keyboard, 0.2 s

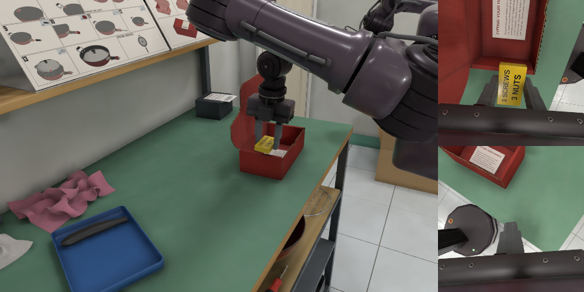R 372 336 1038, -42 90 -13, -13 8 99, 0. L 108 400 816, -7 100 3, 88 7 -47, 39. Base. Camera 512, -2 44 90, 100 5 0

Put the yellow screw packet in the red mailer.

L> d19 f2 w42 x5
